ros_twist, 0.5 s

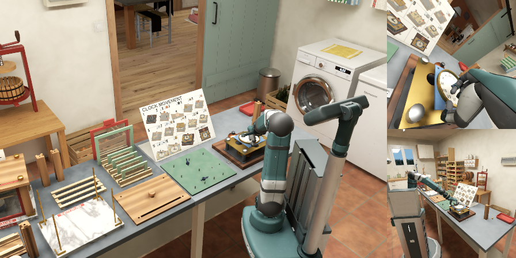R 0 -498 112, -8 -12 -99, -6 -99 13, 10, tips 17 28 106, 18 63 108, 7 43 74. Base. Camera 537 1051 1186, -12 -84 -53, -99 12 3

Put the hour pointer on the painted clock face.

twist: {linear: {x: 0.131, y: 0.074, z: 0.044}, angular: {x: 0.05, y: 0.12, z: 0.39}}
gripper: {position: 0.019}
thumb: {thumb_x: 0.000, thumb_y: -0.004, thumb_z: 0.002}
index: {index_x: -0.001, index_y: 0.008, index_z: 0.000}
middle: {middle_x: 0.000, middle_y: 0.000, middle_z: 0.000}
cmd_vel: {linear: {x: 0.000, y: 0.000}, angular: {z: 0.000}}
